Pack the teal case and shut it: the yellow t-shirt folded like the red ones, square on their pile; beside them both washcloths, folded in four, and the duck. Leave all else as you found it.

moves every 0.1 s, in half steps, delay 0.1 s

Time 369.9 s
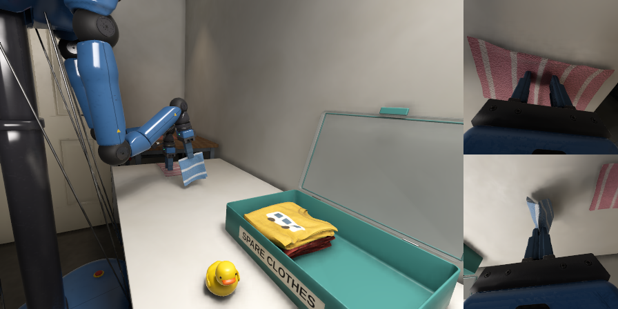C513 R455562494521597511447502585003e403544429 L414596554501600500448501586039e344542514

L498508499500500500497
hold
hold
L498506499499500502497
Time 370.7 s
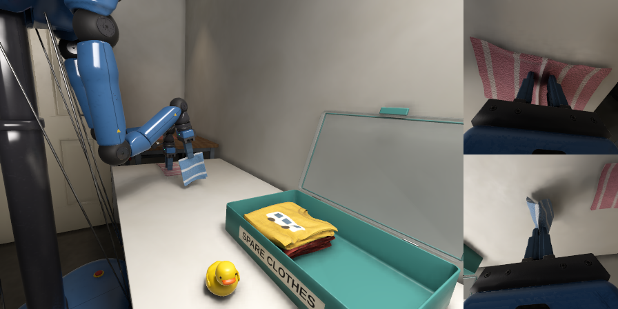C513 R455562494521597511447502585003e403544430 L414596554500600500448500586029e345542514

hold
L499508497500500500497
hold
L498508499499500502497
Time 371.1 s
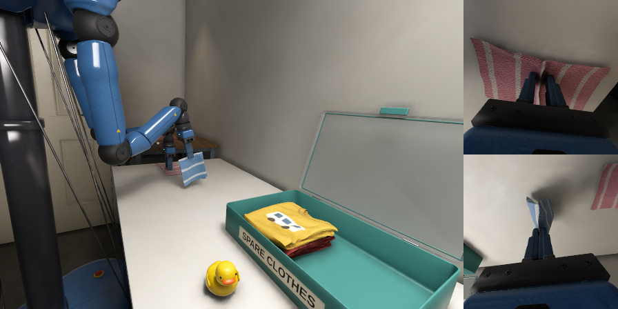C513 R455562494521597511447502585003e403544430 L414596554501600500448500585024e344542514

hold
L498508499498500499497
hold
L498506499500500500497
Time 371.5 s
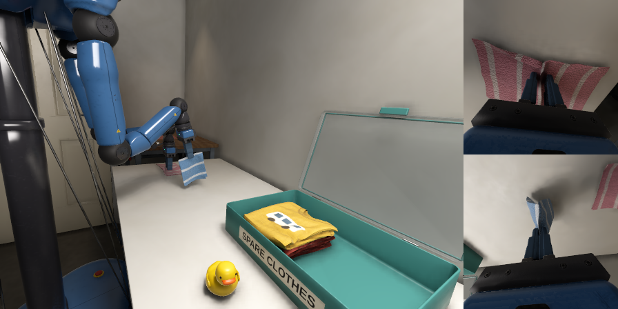C513 R455562494521597511447502585003e403544429 L414596554501600500448500586019e345542514

hold
L500508500499500502497
hold
L498508499500500500497
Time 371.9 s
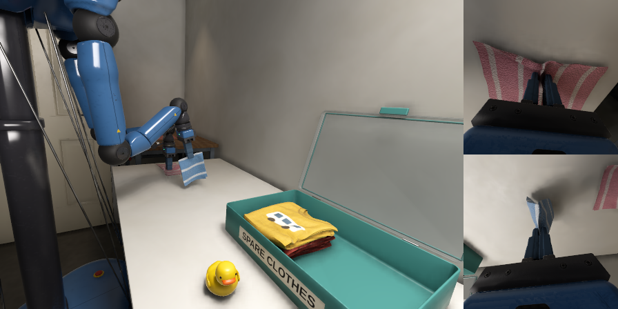C513 R455562494521597511447502585003e403544430 L414596554500600500448500585014e345542514

hold
L498508499500500500497
hold
L498506499500500500497
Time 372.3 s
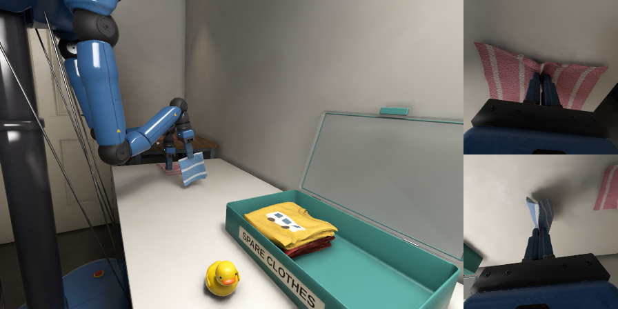C513 R455562494521597511447502585003e403544429 L414596554501600500448500586010e344542514

hold
L498508499
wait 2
L500496500
L498492499
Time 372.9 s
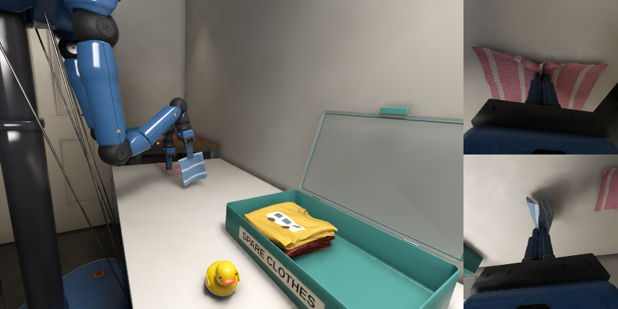C513 R455562494521597511447502585003e403544430 L414596554501600501448500586006e344542514

L500482500501500498497
L500470500501500496500
L500460500502500494500
L498458499502502494508
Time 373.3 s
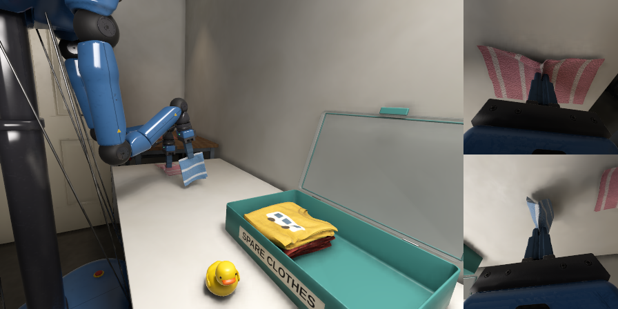C513 R455562494521597511447502585003e403544430 L414592554502600501448500586004e344542513

L498458499501502496508
L500458500503500497500
L502458501504500495500
L502458501506500491500
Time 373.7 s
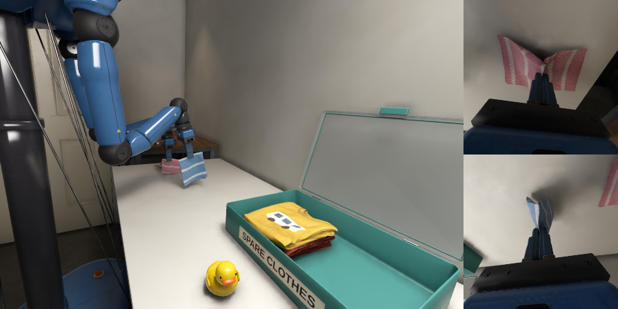C513 R455562494521597511447502585003e403544430 L414583554506600503449500586002e343542513

L502456501504500491500
L502456501504500491500
L505458504506500491500
L507460505506500491500
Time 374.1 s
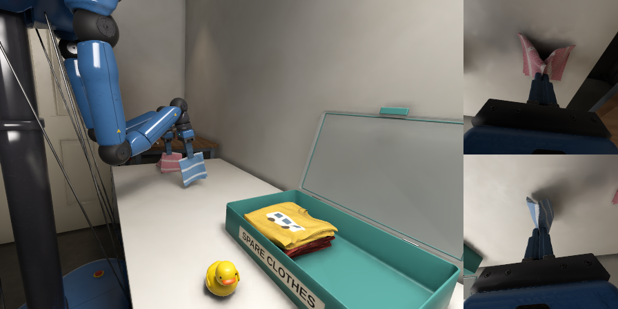C513 R455562494521597511447502585003e403544430 L414573554512599506449501586003e342542512

L507460503506500491500
L506464502506500491500
L504474501
L502482501501500496500
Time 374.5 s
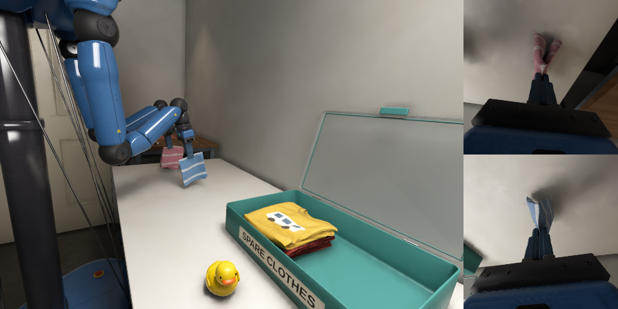C513 R455562494521597511447502585003e403544430 L416565555519598511449500586003e342542512

L502490501
hold
hold
hold
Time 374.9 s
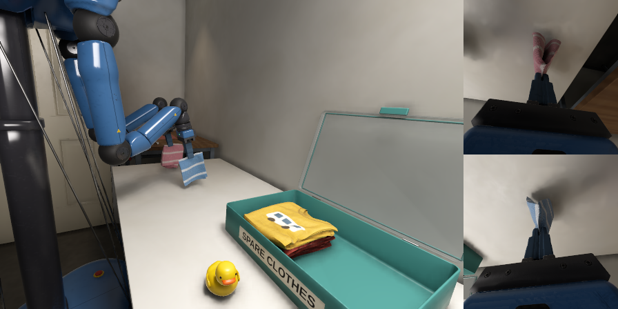C513 R455562494521597511447502585003e403544430 L416562555520597511449501586003e343542513

hold
hold
hold
R500492500e500492500 L500492500e498492499
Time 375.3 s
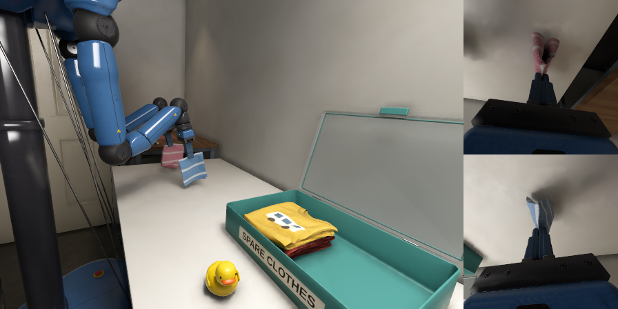C513 R455562494521597511447502585003e403544430 L416562555520597511449501586003e343542513

R500476500e500476500 L500476500e498478499
R500460500e500464500 L500462500e500464500
R500450500e501458503 L500452500e502458501
R500450500e501458503 L500448500e504458501
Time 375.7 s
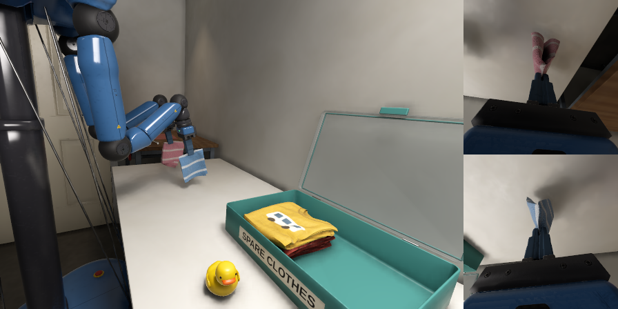C513 R455557494521597511447502585003e403539430 L416557555520597511449501586003e343538513

R500454500e502458501 L500452500e502458501
R498458499e500458500 L500458500e500458500
R498458499e499458497 L500458500e498458499
R500460500e499458497 L500460500e498458499
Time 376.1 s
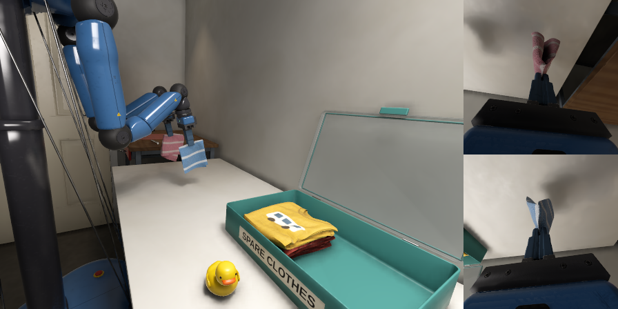C513 R455546494521597511447502585003e404530430 L416547555520597511449501586003e343528513

R500460500e499458497 L498460499e498458499
R500466500e498460495 L498466499e494460498
R500478500e496468494 L500478500e495470496
hold
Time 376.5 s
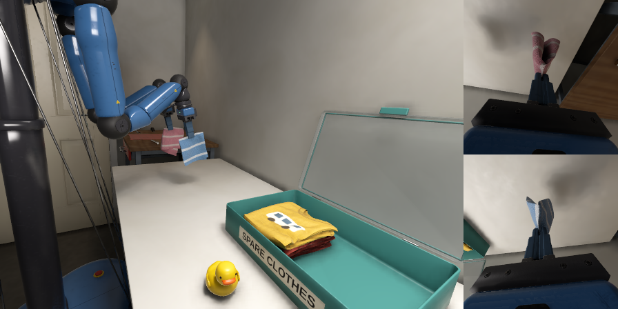C513 R455538494521597511447502585003e404520430 L416538555520597511449501586003e343519513

hold
R500500500
hold
hold
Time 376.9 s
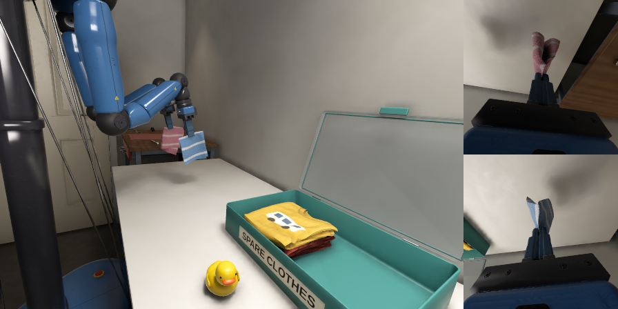C513 R455537494521597511447502585003e403519429 L416537555520597511449501586003e343517513

hold
hold
hold
B500497499
B499491497
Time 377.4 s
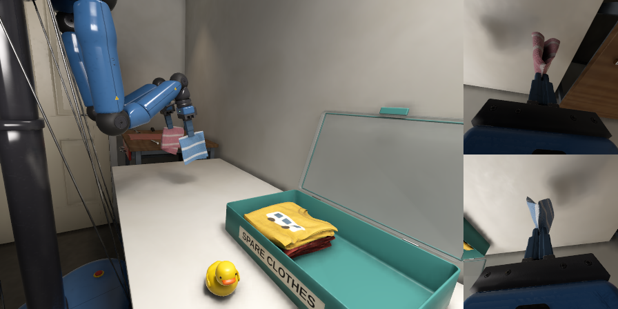C513 R455537494521597511447502585003e403519429 L416537555520597511449501586003e343517513

B498484496
B497477494
R503500493502500501500 B497470492
B496465490
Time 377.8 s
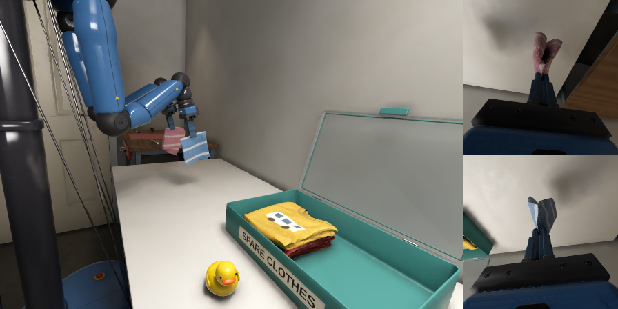C513 R459537488521597511448502586003e407519424 L420538549521597511450501587003e347517507

B495460488
B495456487
B494452486
R501498498 B494449486
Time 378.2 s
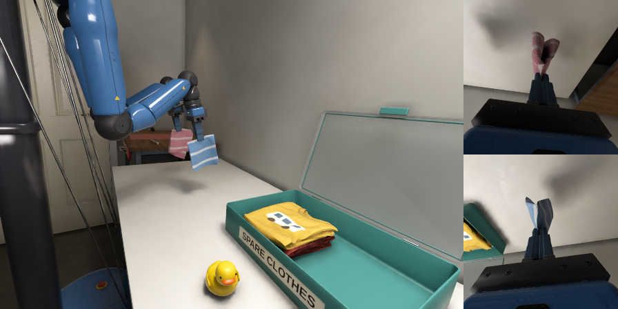C513 R471537469522597511451501587003e416519407 L434537532521597510453501588003e359517493

B493446485
B493445484
B493445483
B494445484
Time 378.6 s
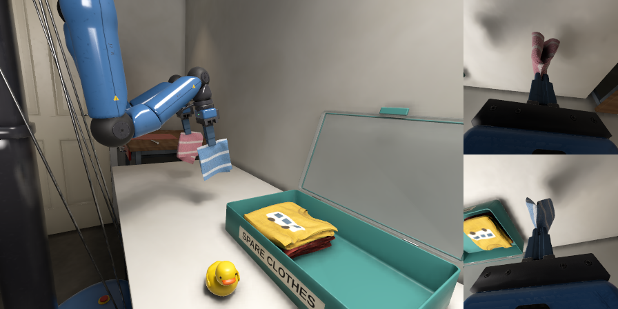C513 R485537444522597510455501590003e427519384 L451537508521597509457501590003e374517473

B494446485
B494448485
B494451486
B494455487
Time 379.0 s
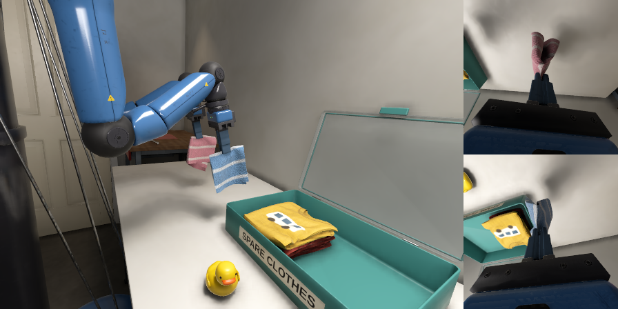C513 R498537417522597509460501592003e437519360 L468537483522597508462501592003e389517451

B495459488
B496464489
B497469491
B497475493
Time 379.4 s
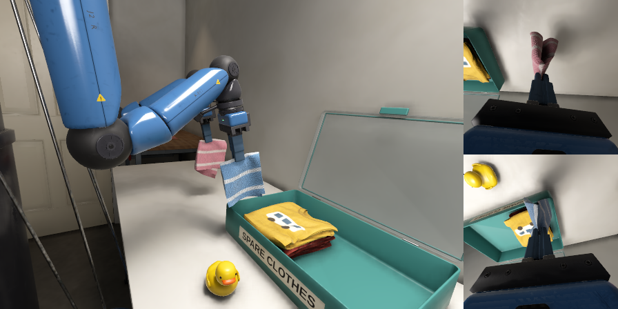C513 R507537395523597508463501593003e444519342 L479537462522597508465500594003e399517434

B498482495
B499489497
hold
hold
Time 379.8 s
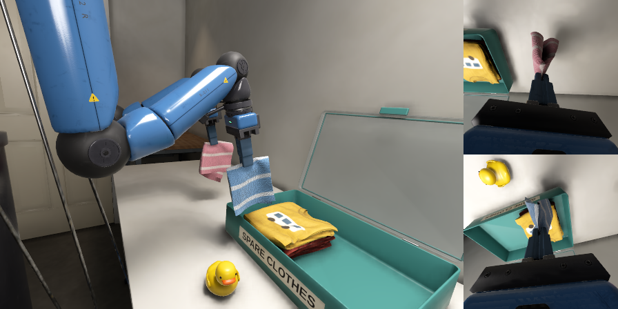C513 R511537386523597508465501594003e447519333 L485537453522597507467500594003e404517427

hold
hold
hold
hold
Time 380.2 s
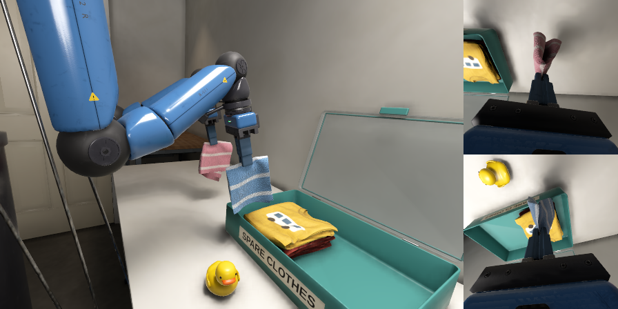C513 R511537387523597507465501594003e447519333 L484537454522597507467501594003e404517427

hold
hold
hold
hold
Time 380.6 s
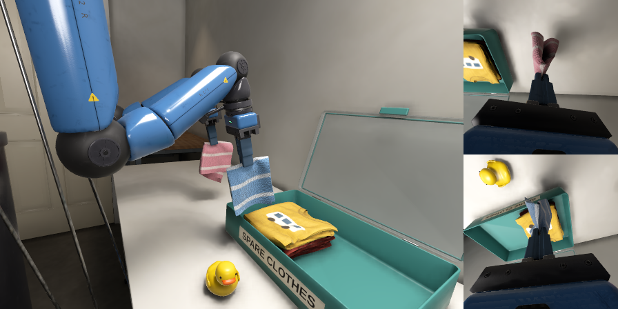C513 R511537386523597507465501594003e447519333 L485537453522597507467501594003e404517426

hold
hold
hold
hold
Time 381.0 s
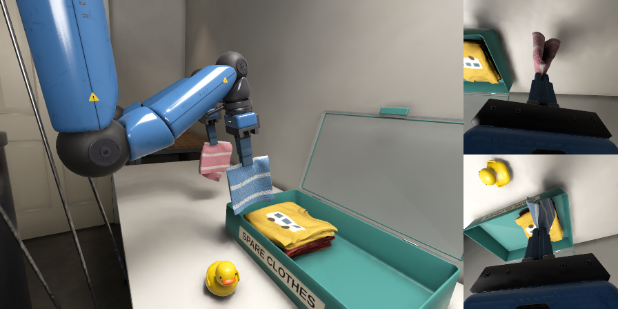C513 R511537386523597507465501594003e447519333 L484537454522597507467501594003e404517427

hold
hold
hold
hold
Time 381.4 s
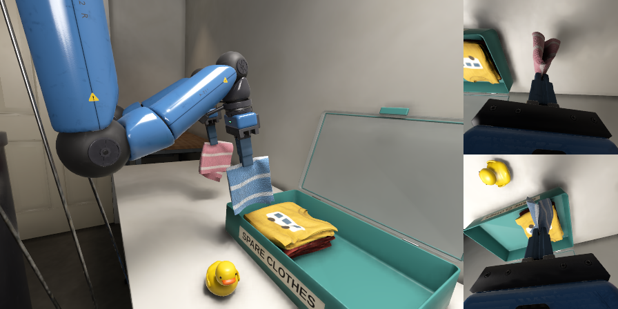C513 R511537386523597507465501594003e447519333 L484537453522597507467501594003e404517426

hold
hold
hold
hold
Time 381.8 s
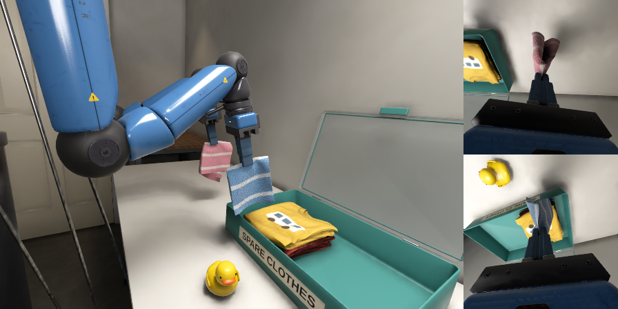C513 R511537386523597507465501594003e447519333 L484537453522597507467501594003e404517427

hold
hold
hold
hold
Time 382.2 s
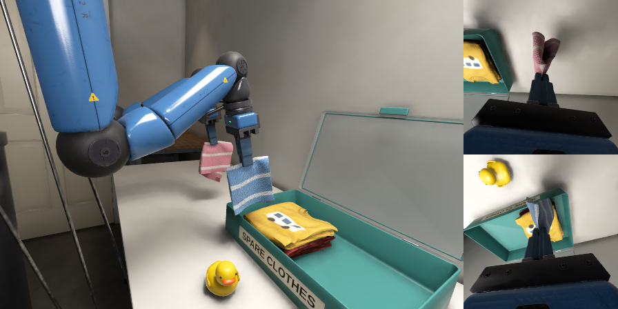C513 R511537386523597507465501594003e447519333 L484537454522597507467501594003e404517427

hold
hold
hold
hold
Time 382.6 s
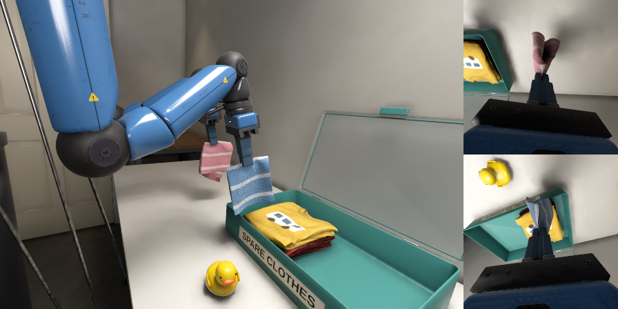C513 R511537386523597507465501594003e447519333 L484537453522597507467501594003e404517427

hold
hold
R507498494
R514498486
R522498479500498500500
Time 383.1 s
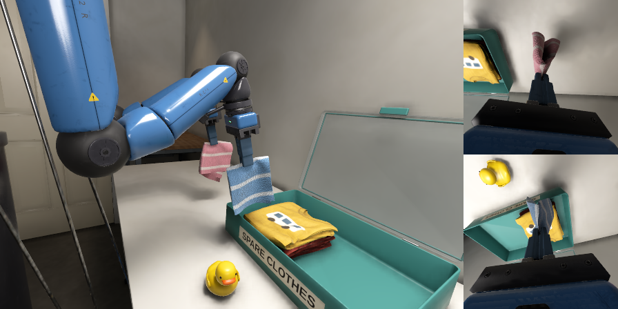C513 R512537386523597507465501594003e447519333 L484537454522597507467501594003e404517427

R526498474
R533496466499498502500
R540496460499496502500
R547496454502496501500
